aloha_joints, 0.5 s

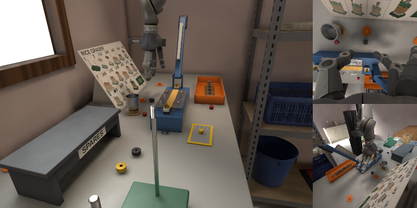R joints 26 56 -27 65 7 74 22, 605 -454 145, 5 0 -100, -13 -99 0, 54, tips 0 -42 176, 30 124 157, 0 35 178, -30 121 160. Torso joints 786. Base. Camera 482 397 356, 11 -91 -39, -99 -11 -4
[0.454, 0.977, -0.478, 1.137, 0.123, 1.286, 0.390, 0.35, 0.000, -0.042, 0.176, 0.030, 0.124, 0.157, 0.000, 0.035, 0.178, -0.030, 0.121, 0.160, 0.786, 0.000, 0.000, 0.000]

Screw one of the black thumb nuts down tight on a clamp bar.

[0.470, 1.150, -0.458, 1.051, 0.156, 1.217, 0.434, 0.29, 0.000, -0.036, 0.175, 0.030, 0.124, 0.157, 0.000, 0.035, 0.178, -0.030, 0.125, 0.157, 0.786, 0.000, 0.000, 0.000]
